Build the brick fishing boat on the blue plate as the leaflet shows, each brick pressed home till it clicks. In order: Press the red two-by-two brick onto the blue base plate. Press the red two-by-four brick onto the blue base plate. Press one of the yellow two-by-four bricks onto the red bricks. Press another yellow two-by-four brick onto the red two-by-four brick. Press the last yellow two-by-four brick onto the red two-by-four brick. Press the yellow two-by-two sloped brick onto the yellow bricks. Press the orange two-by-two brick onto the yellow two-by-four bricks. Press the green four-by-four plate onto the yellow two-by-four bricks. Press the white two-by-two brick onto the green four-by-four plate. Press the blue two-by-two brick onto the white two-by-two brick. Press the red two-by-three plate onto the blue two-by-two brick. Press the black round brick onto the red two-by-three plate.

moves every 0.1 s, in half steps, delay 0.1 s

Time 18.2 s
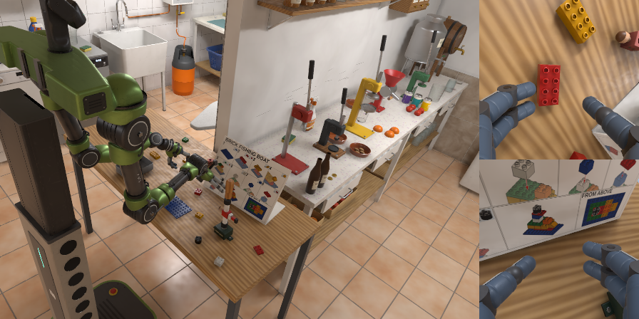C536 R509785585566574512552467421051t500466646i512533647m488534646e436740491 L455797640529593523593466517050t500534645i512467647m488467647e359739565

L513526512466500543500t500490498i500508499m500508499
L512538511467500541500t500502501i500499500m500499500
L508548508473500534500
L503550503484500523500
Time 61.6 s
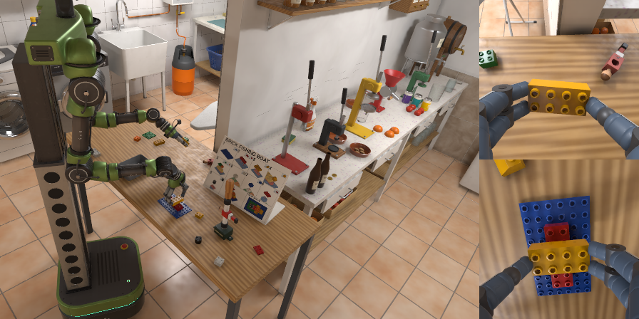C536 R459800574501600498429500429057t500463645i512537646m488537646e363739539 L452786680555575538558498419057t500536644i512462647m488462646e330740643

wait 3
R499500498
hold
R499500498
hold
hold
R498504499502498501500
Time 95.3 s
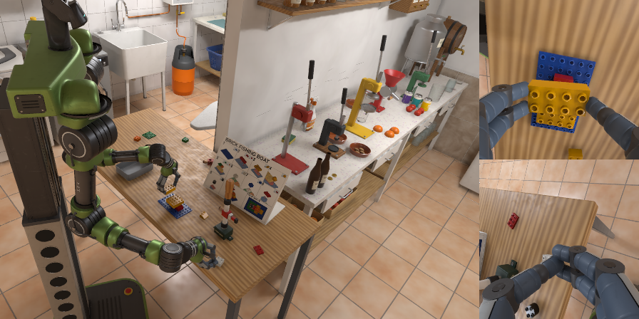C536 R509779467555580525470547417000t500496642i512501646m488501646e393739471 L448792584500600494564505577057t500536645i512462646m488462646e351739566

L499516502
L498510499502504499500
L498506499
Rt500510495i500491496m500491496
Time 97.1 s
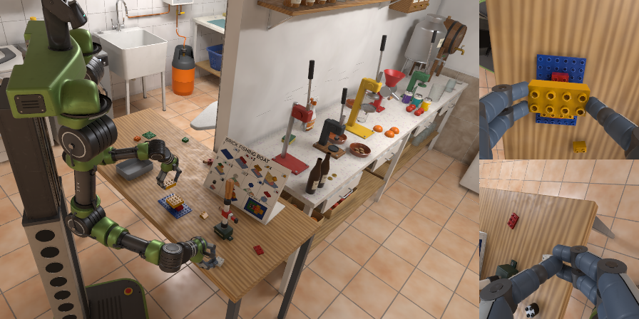C536 R509779467555580525470547417000t500496641i512501645m488501645e393739471 L448785584499600500571501570057t500536645i512462646m488462646e351739567

Rt500514492i500487493m500487493
Rt500506497i500493497m500493497
Rt500501500i500498500m500498500
Rt500495502i500502501m500502501
Rt500492503i500505502m500505502 L498500501
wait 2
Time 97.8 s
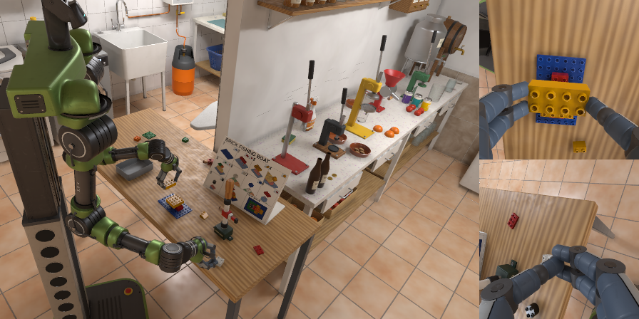C536 R509779467555580525470547417000t500496641i512502645m488502645e393739471 L448785584498600500571501570057t500536645i512462646m488462646e351739567

hold
Rt500504499i500496499m500496499
Rt500517492i500486493m500486493
Rt500527483i500478486m500478486
Rt500523485i500481488m500480488 L498486499
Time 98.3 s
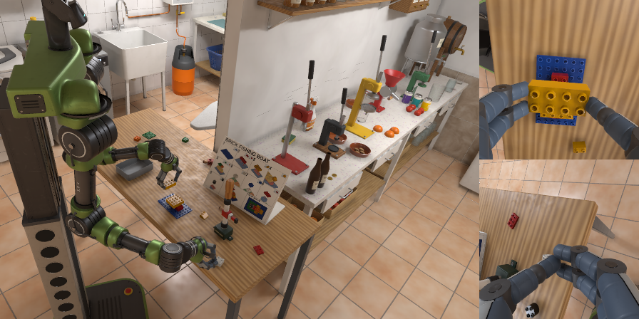C536 R509779467555580525470547417000t500495642i512502645m488502645e393739471 L448785584498600500571501570057t500536645i512462646m488462646e351739567

Rt500514492i500487493m500487493 L498466499
Rt500506497i500493497m500493497 L498446499
Rt500501500i500498500m500498500 L498438499
Rt500495502i500502501m500502501 L498446499
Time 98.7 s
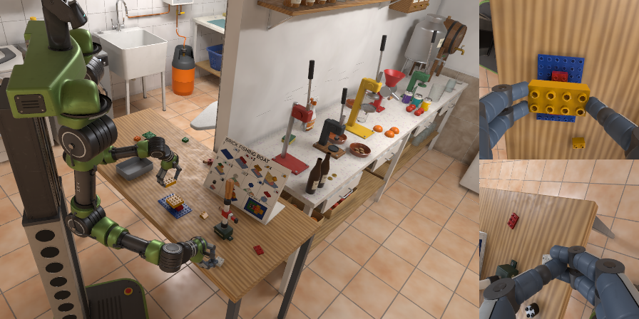C536 R509779467555580525470547417000t500499639i512500644m488499644e393739471 L448781584499600500571501570057t500536645i512462646m488462646e351739567

Rt500492503i500505502m500505502 L498466499
hold
hold
hold
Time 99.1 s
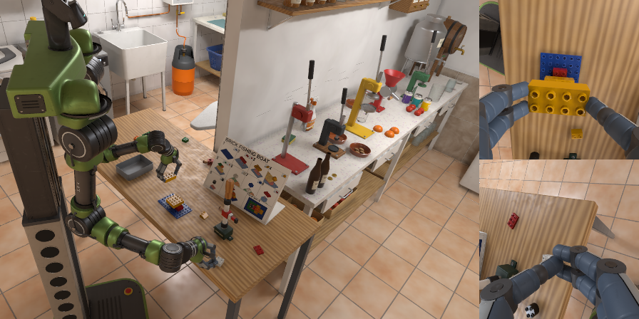C536 R509779467555580525470547417000t500494641i512503646m488503646e393739471 L448774584499600500571501570057t500536645i512462646m488462646e353739567

Rt500510495i500491496m500492496
Rt500522487i500481490m500482490 L498504501
Rt500527483i500477486m500477486 L498528501
Rt500518489i500484490m500484490 L497558503501498498500
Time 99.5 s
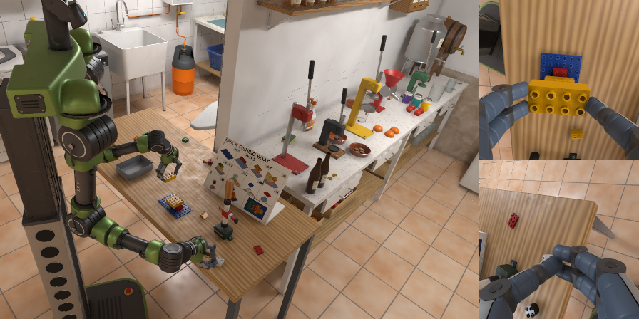C536 R509779467555580525470547417000t500497640i512501645m488501645e393739471 L448774584499600500571501570057t500536645i512462646m488462646e353739567

Rt500510495i500491495m500490495 L497586503
Rt500503499i500496498m500496498 L498598501
Rt500498502i500500501m500500501 L498590501
Rt500492504i500505503m500505503 L498572499
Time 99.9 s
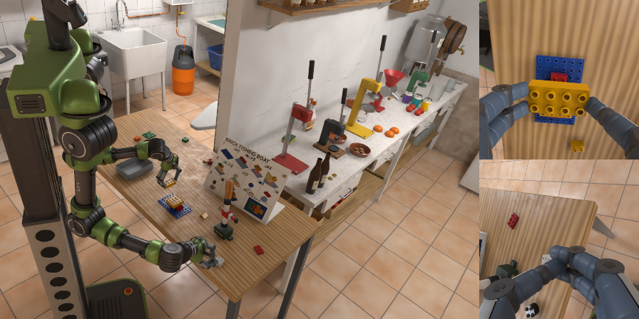C536 R509779467555580525470547417000t500500639i512499644m488499644e393739471 L448784585499600500571501571057t500536645i512462646m488462646e350739567

Rt500492503i500505502 L498544499
Rm500504501 L498522499
Rm500503501 Lt500467490i500531491m500531491
Rt500498501i500501500m500501500
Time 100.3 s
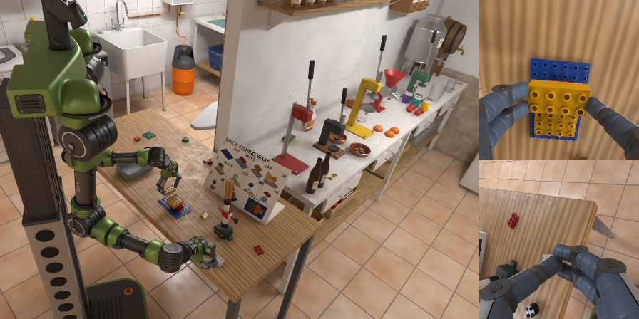C536 R509779467555580525470547417000t500495641i512503646m488503646e393739471 L448795585499600500571501571057t500536645i512462646m488462646e350739566

Rt500511495i500490495m500491495
Rt500523487i500481489m500481489
Rt500527483i500477486m500477486
Rt500518489i500484491m500484491
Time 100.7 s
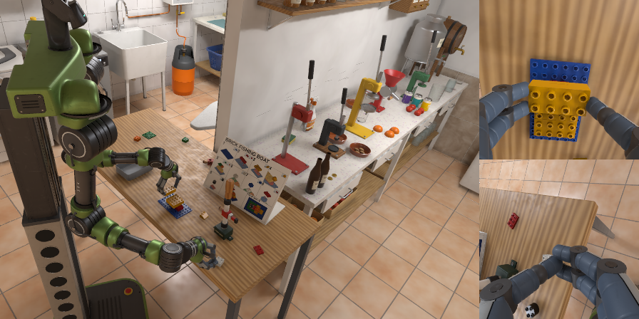C536 R509779467555580525470547417000t500495641i512502645m488502645e393739471 L448796585499600500571500571057t500536645i512463646m488463646e350739566

Rt500510495i500490495m500490495 L498502499
Rt500503498i500495498m500495498 L498508499
Rt500498501i500500501m500500501 L501516498501502498500
Rt500492503i500505502m500505502 L501524498
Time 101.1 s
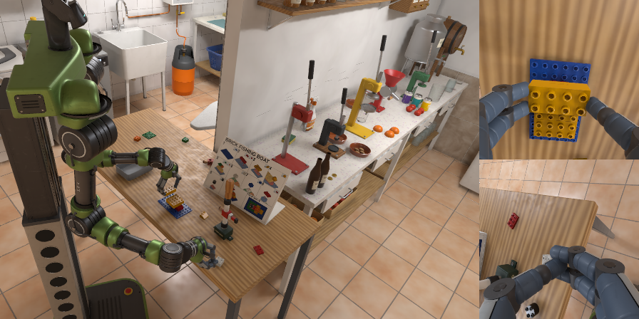C536 R509779467555580525470547417000t500499639i512500644m488499644e393739471 L448796585499600500571500571057t500536645i512463646m488463646e350739566

Ri500505502m500505502 L499530498
Rt500493503 L498528499
L498524499
Rt500497501i500501500 L500516500
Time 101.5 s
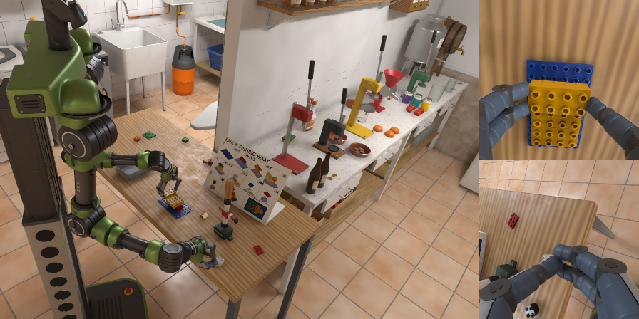C536 R509779467555580525470547417000t500493642i512504646m488504646e393739471 L448801585500600500571500570057t500536645i512463646m488463646e350739567

Rt500511495i500491496m500491496 L501514498502500501500
Rt500523487i500481490m500481490 L501516498503500503500
Rt500527482i500477486m500477486 L501520498505500505500
Rt500518488i500484490m500484490 L501522498507500506500
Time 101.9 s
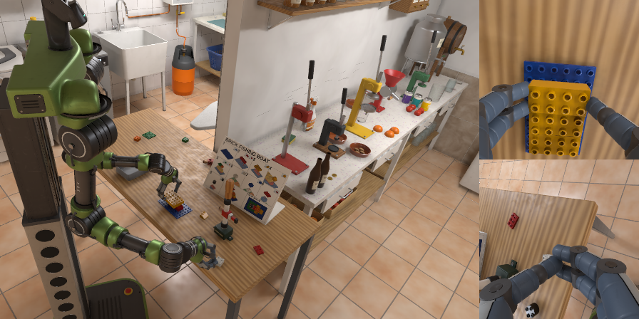C536 R509779467555580525470547417000t500497640i512501645m488501645e393739471 L448804585499600501571500570057t500536645i512463646m488463646e350739567

Rt500510495i500490495m500490495 L501518498505500505500
Rt500503499i500496498m500496498 L499518498t500464487i500529493m500529493
Rt500498502i500500501m500501501 L498514499
Rt500492503i500505502m500505502 L498508499499500498500
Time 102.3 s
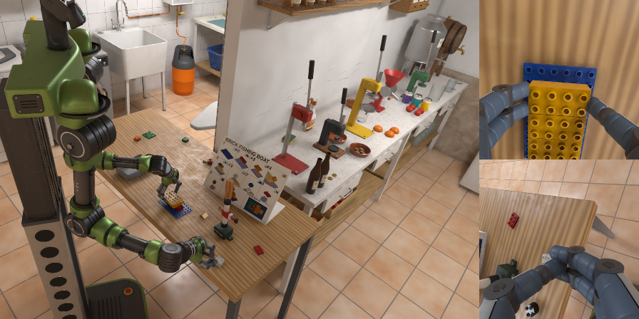C536 R508779467555580525470547417000t500499639i512499644m488499644e393739471 L448805585497600504571499570057t500537645i512463646m488463645e352739567

Rt500492503i500505502m500505502 L498504499497500497500
L498502501495500495500
hold
L498502499
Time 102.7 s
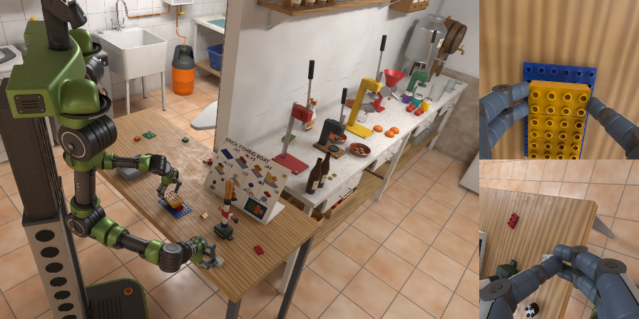C536 R508779467555580525470547417000t500493642i512504646m488504646e393739471 L448804585498600502571500570057t500537644i512463646m488463645e351739567

Rt500511495i500491496m500491496
Rt500522487i500481490m500481490 L498502499
Rt500527482i500477486m500477486
Rt500518489i500484490m500484490
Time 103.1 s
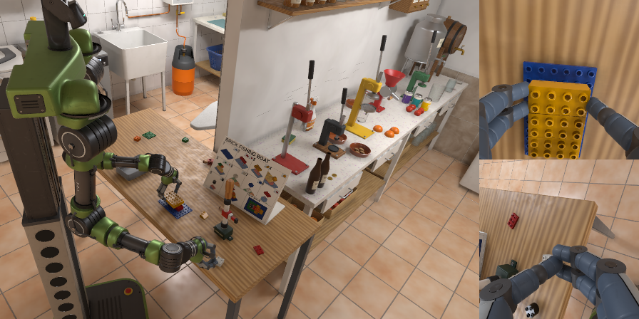C536 R509779467555580525470547417000t500497640i512501645m488501645e393739471 L448804585499600501571500570057t500537644i512463646m488463646e351739567

Rt500509495i500491495m500491495 Lt500472492i500522496m500522496
Rt500503498i500496498m500496498 L498500499t500490498i500508499m500508499
Rt500498502i500501501m500501501 Lt500501500i500499500m500499500
Rt500492504i500505503m500505503 Lt500502500i500498500m500498500
Rt500492504i500505503m500505503 L500494500t500503500i500497500m500497500
Ri500504502 L503472497499500498500t500503500i500496500m500496500
Rt500494502m500503501 L510446492494496492500t500508500i500493500m500493500
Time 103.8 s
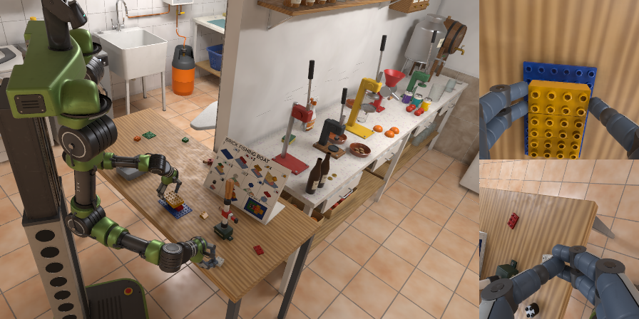C536 R509779467555580525470547417000t500496641i512502646m488502646e393739471 L448804585499600501571500570063t500540644i512460646m488460646e351739567

Rt500503499i500497498m500497498 L539436479485480478500t500507501i500495501m500495501
Rt500517491i500486492m500486492 L569442464477466463500
Rt500527483i500477486m500477486 L599452445474460456500
Rt500523485i500481488m500481488 L615462433478464459500
